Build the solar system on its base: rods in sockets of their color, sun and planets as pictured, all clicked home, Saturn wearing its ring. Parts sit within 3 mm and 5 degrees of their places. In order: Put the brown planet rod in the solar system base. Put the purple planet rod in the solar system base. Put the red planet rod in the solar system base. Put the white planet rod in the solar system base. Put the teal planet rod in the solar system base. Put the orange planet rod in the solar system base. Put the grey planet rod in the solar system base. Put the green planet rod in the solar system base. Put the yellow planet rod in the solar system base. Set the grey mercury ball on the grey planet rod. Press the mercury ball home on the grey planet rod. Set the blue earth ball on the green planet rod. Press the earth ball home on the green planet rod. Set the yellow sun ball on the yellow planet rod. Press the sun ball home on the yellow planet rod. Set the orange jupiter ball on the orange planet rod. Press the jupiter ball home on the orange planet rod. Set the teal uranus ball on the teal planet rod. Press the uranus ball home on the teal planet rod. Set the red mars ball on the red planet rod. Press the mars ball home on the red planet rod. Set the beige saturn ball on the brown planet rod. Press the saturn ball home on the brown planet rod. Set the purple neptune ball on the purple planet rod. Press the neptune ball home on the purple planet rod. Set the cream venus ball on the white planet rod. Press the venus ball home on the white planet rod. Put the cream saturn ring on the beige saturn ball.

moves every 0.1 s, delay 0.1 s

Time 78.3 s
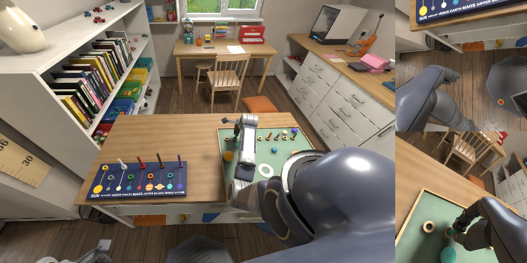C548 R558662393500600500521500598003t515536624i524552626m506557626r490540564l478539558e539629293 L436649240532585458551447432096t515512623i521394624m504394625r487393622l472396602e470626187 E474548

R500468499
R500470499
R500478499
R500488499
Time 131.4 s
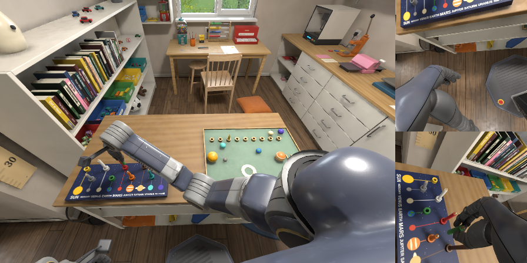C548 R415632332502600498420503560004t515538625i524558626m506555626r490541561l479540555e500614293 L435647242531585457549447431096t515512623i521394624m504394625r487393622l472396602e469625189 E474548

R453507493500490501500
R463521494500492501500
R474533496500494501500
R487532498500497501500
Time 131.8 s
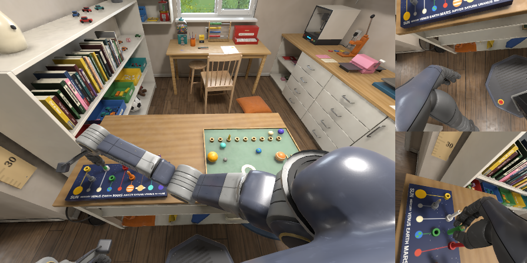C548 R397641329503600498413504549004t515538625i524558626m506555626r490541561l479540555e491606294 L435648242531585457549447431096t515512623i521394624m504394625r487393622l472396602e469625189 E474548

R497522500
R502512500
hold
hold
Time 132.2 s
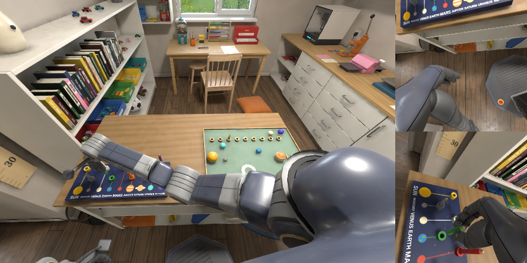C548 R396647329502600498413503549004t515538625i524558626m506555626r490541561l479540555e492606293 L435647242531585457549447431096t515512623i521394624m504394625r487393622l472396602e469625189 E474548

hold
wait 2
R503499500
hold
R503499500
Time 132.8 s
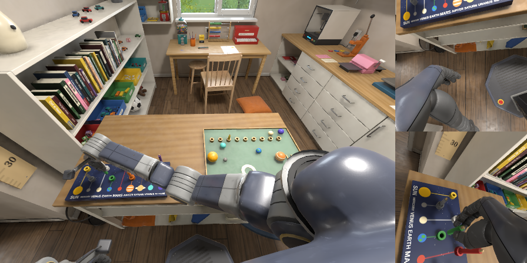C548 R397647329502600498413503549004t515538625i524558626m506555626r490541561l479540555e492607293 L435648242531585457549447431096t515512623i521394624m504394625r487393622l472396602e469625189 E474548

hold
hold
R501507500
R501515501
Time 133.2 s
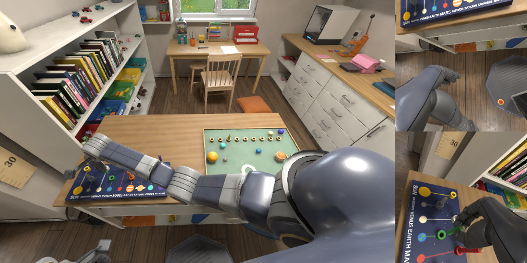C548 R397648330502600498413503549004t515538625i524558626m506555626r490541561l479540555e492607293 L435647242531585457549447431096t515512623i521394624m504394625r487393622l472396602e469625189 E474548

R501520500500499500500
R500523500
R501521500
R501516499
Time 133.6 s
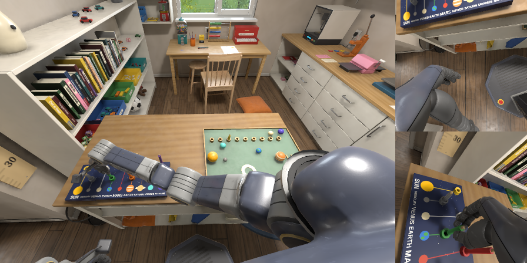C548 R397658330502600498412503548004t515538625i524558626m506555626r490541561l479540555e492608293 L435648242531585457549447431096t515512623i521394624m504394625r487393622l472396602e469625189 E474548

R501512499
R501509500
R501505500
hold
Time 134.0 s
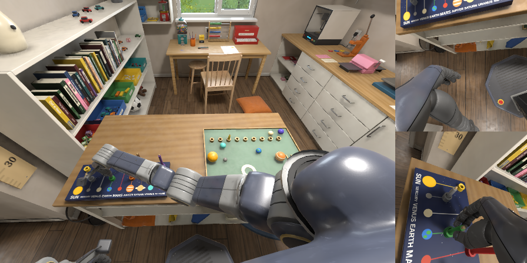C548 R396662330502600498412503548004t515538625i524557626m506555626r490541561l479540555e492608293 L435647242531585457549447431096t515512623i521394624m504394625r487393622l472396602e469625189 E474548

hold
Rt500504498i499497499m500499499
Rt500501500i500499500m500499500
Rt500499500i500501500m500501500
Rt500498500i500502500m500502500
Rt500497500i500504500m500504500
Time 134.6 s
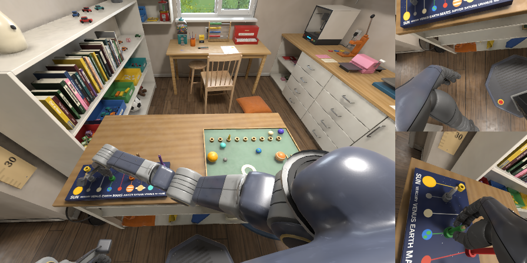C548 R396662330502600498412503548006t515536625i524558626m506555626r490541561l479540555e492608293 L435648242531585457549447431096t515512623i521394624m504394625r487393622l472396602e469625189 E474548

Rt500496500i500505500m500505500
Rt500490500i500509500m500510500r500500502l500500502
Rt500492500i500506500r500499503
Ri500503500l500499502
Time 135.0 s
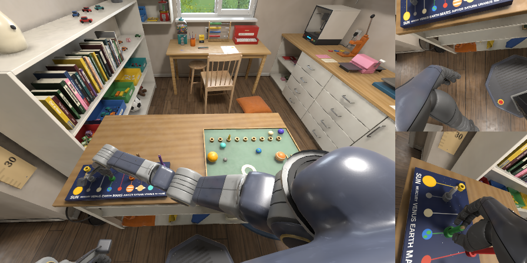C548 R397662330502600498412503548020t515529625i524566626m506563626r490541562l479540556e492608292 L435647242531585457549447431096t515512623i521394624m504394625r487393622l472396602e469625189 E474548

Rr500499503l500500502
Rt500500499r500500502l500500502
Rr500500502
R501498499
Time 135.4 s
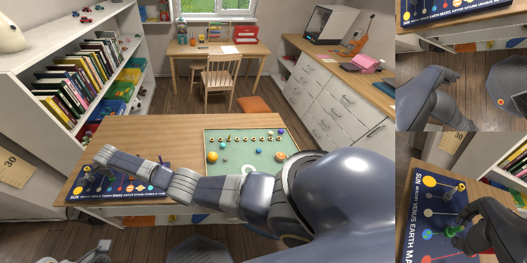C548 R396662330502600498412503548025t515527624i524567626m506567626r490540565l479539559e492608292 L435647242531585457549447431096t515512623i521394624m504394625r487393622l472396602e469625189 E474548

R501491499
R502482499
R501467500
R501455500
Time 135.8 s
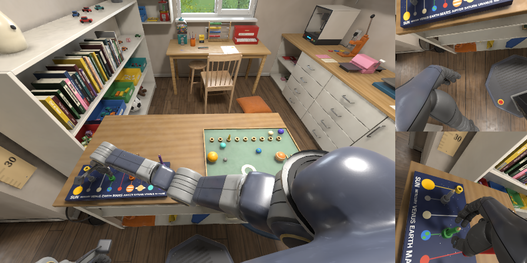C548 R397654330502600498412503548025t515527624i524567626m506567626r490540566l479539559e492608293 L435648242531585457549447431096t515512623i521394624m504394625r487393622l472396602e469625189 E474548

R501450500
R502453499
R501463499
R501477500
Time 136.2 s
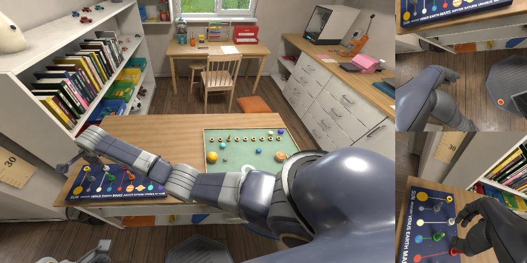C548 R396635330502600498412502548025t515527624i524567626m506567626r490540566l479539559e490604295 L435647242531585457549447431096t515512623i521394624m504394625r487393622l472396602e469625189 E474548

R501489500
R502496500
hold
hold
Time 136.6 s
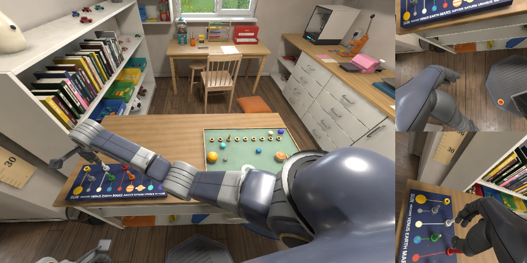C548 R397632330502600498412503548025t515527624i524567626m506567626r490540566l479539559e490603295 L435647242531585457549447431096t515512623i521394624m504394625r487393622l472396602e469625189 E474548

R501500499
hold
B501503500
B506513500
B512526500
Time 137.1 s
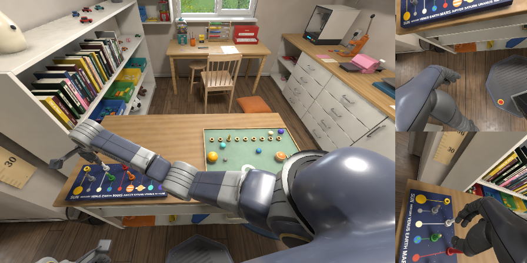C548 R396632330502600498412503548025t515527624i524567626m506567626r490540566l479539559e487603295 L435647242531585457550447431096t515512623i521394624m504394625r487393622l472396602e467625189 E474548

B518538500
B522546500
B524551500
B524551500
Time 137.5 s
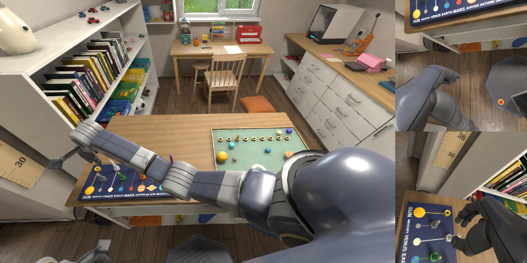C548 R389635326502600498411503546025t515527624i524567626m506567626r490540566l479539559e479605293 L429650239532585458551447432096t515512623i521394624m504394625r487393622l472396602e461628187 E474548

B523547500
B519539500
B513529500
B507516500
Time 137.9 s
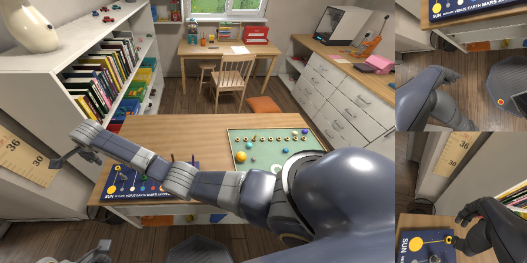C548 R387632327502600498412503548025t515527624i524567626m506567626r490540566l479539559e480603292 L426648239532585457549447431096t515512623i521394624m504394625r487393622l472396602e460624186 E474548

hold
hold
hold
hold
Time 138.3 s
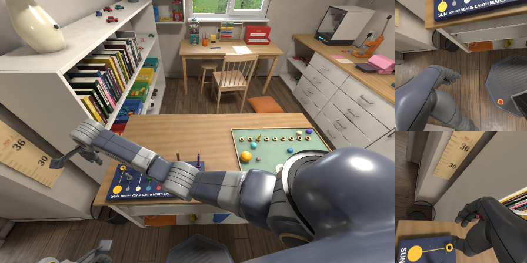C549 R398634326502600498412503548025t515527624i524567626m506567626r490540566l479539559e491605292 L437649239531585457550447431096t515512623i521394624m504394625r487393622l472396602e471627186 E474548

hold
hold
hold
hold
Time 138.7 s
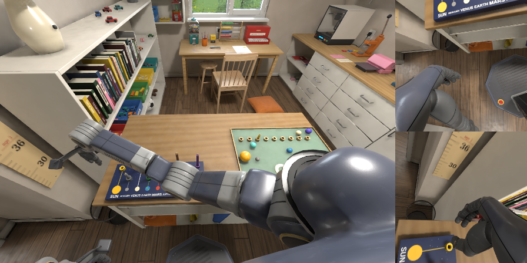C548 R396636330502600498412503547025t515527624i524567626m506567626r490540566l479539559e490606296 L436651242532585458550447432096t515512623i521394624m504394625r487393622l472396602e471628190 E474548

hold
hold
R508500503500502500500t500499501i500501500m500501500
R517501507500504500500
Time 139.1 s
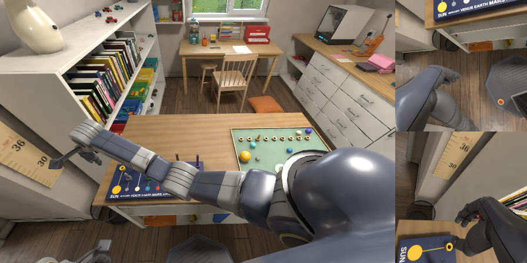C548 R397635330502600498412503547025t515527624i524567626m506567626r490540566l479539559e490607296 L436651242532585458550447432096t515512623i521394624m504394625r487393622l472396602e471628190 E474548

R530503514500507500500
R540503519500509500500
R546504521500510500500
R547505522500511500500
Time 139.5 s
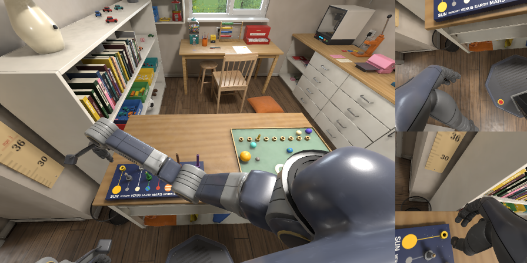C548 R411637337501600498418502557027t515526625i524568626m506568626r490540566l479539559e500616297 L436651242532585458550447432096t515512623i521394624m504394625r487393622l472396602e471628190 E474548

R546505522500511500500
R546505523501511499500
R546505522501511499500
R547505522500511500500
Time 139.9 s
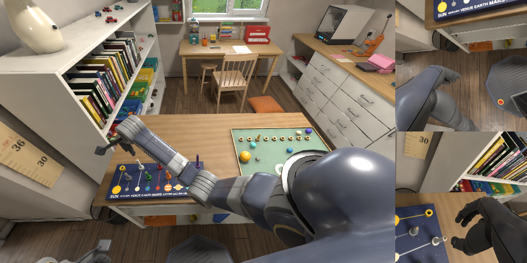C548 R431639347501600498429502571027t515526625i524568626m506568626r490540566l479539559e511624295 L436651242532585458550447432096t515512623i521394624m504394625r487393622l472396602e471628190 E474548

R547504522500511500500
R547505522500511499500
R546505521500511499500
R546505519500511500500
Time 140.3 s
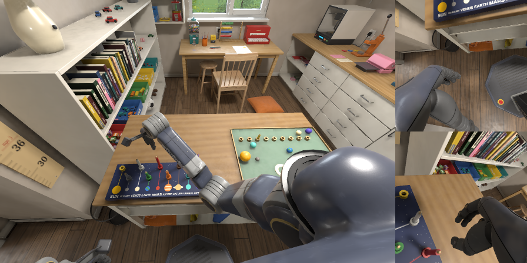C548 R452642357501600498443502582027t515526625i524568626m506568626r490540566l479539559e519629293 L436651242532585458550447432096t515512623i521394624m504394625r487393622l472396602e470628190 E474548

R548504519500511500500
R548504519501511499500
R548505518501511499500
R548505517500510500500
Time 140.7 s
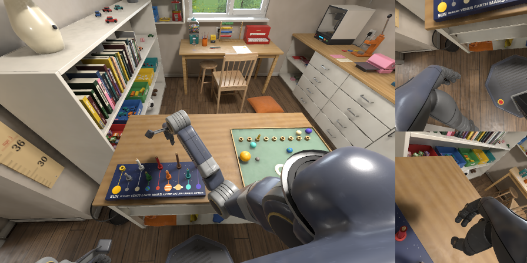C548 R473644366501600499457502591027t515526625i524568626m506568626r490540566l479539559e526632290 L436651242532585458550447432096t515512623i521394624m504394625r487393622l472396602e470628190 E474548

R548504516500511500500
R548504515500511500500
R548505515500511500500
R549505514501511500500
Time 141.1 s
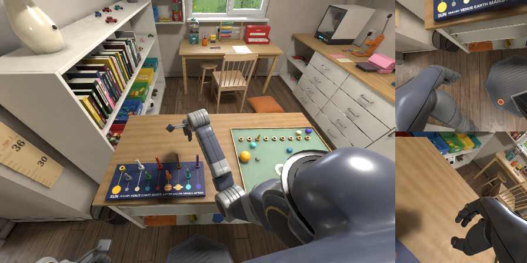C548 R495646374500600498473502596027t515526625i524568626m506568626r490540566l479539559e531633289 L436651242532585458550447432096t515512623i521394624m504394625r487393622l472396602e470628190 E474548

R549504513501511499500
R549504512500510499500
R549505512500510500500
R550505511501511500500
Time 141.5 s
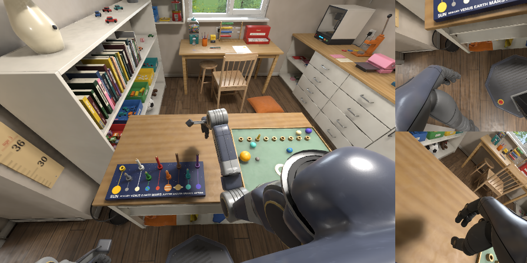C548 R516648380500600498489502599027t515526625i524568626m506568626r490540566l479539559e534634288 L436651242532585458550447432096t515512623i521394624m504394625r487393622l472396602e470628190 E474548

R550504510501511500500
R550504509500511499500
R550504509500511499500
R550504509501511500500
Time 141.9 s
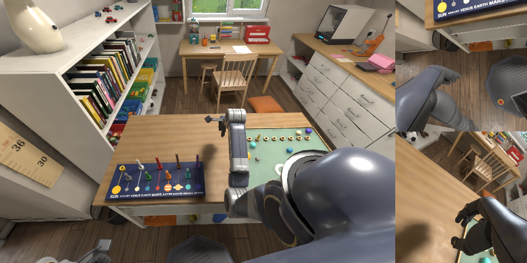C548 R539651385500600499507501600027t515526625i524568626m506568626r490540566l479539559e537633291 L436651242532585458550447432096t515512623i521394624m504394625r487393622l472396602e470628190 E474548

R550504508501510500500
R550504508500510500500
R549504508500511499500
R550504508501511499500
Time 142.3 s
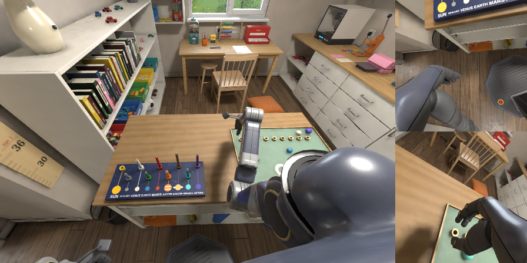C548 R561653389499600499523501597027t515526625i524568626m506568626r490540566l479539559e540631296 L436651242532585458550447432096t515512623i521394624m504394625r487393622l472396602e470628190 E474548

R550504507501511500500
R549504507501510500500
R547508507500510499500
R541512507500509499500
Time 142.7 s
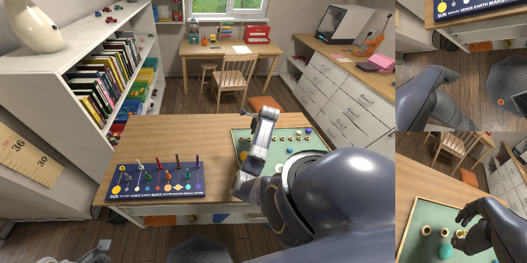C548 R584656393499600500538501592027t515526625i524568626m506568626r490540566l479539559e544628303 L436651242532585458550447432096t515512623i521394624m504394625r487393622l472396602e470628190 E474548

R525515504501506500500
R510515500
R502508499
R499501499
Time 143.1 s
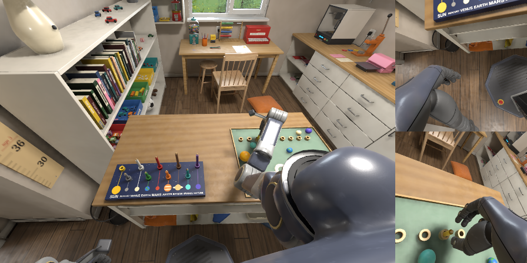C548 R593662395499600500545501589027t515526625i524568626m506568626r490540566l479539559e546627305 L435651242532585458550447432096t515512623i521394624m504394625r487393622l472396602e470628190 E474548

R499499499500500499500
hold
R499499499
hold
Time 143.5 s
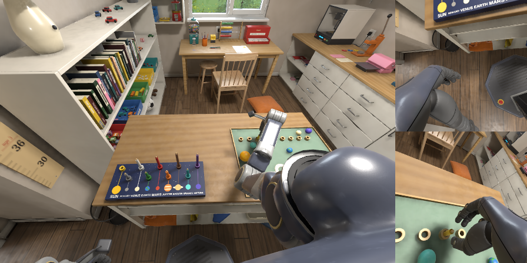C548 R593662395500600500545500589027t515526625i524568626m506568626r490540566l479539559e546627305 L436651242532585457550447432096t515512623i521394624m504394625r487393622l472396602e470628190 E474548

hold
R498499498
R497499497
hold
hold
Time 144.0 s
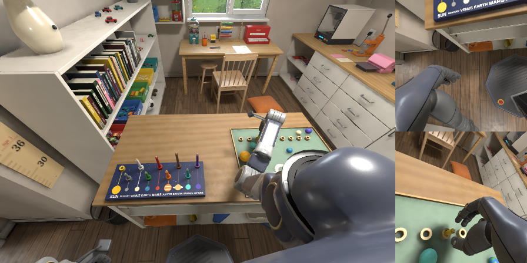C548 R592662395500600500545500589027t515526625i524568626m506568626r490540566l479539559e546627304 L436651242532585458550447432096t515512623i521394624m504394625r487393622l472396602e470628190 E474548

R500505499
R501512500
R501516500
R500517499
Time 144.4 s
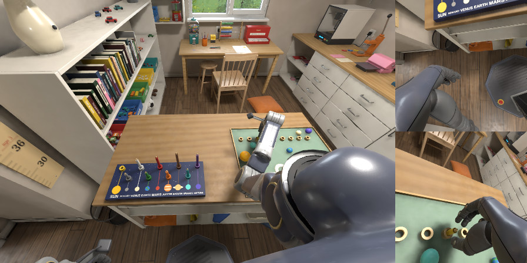C548 R593667395500600500545500589027t515526625i524568626m506568626r490540566l479539559e546627303 L436651242532585458550447432096t515512623i521394624m504394625r487393622l472396602e470628190 E474548

R500515499
R500511499
R499506499
hold
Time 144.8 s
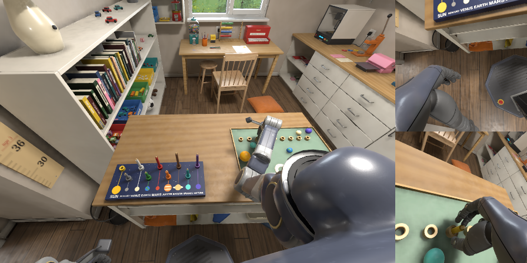C548 R593673395500600500545500589027t515526625i524568626m506568626r490540566l479539559e546628303 L436651242532585458550447432096t515512623i521394624m504394625r487393622l472396602e470628190 E474548

hold
Rt500506500i500495500m500495500
Rt500507500i500494500m500494500
Rt500507500i500494500m500494500
Rt500507499i500493499m500494499
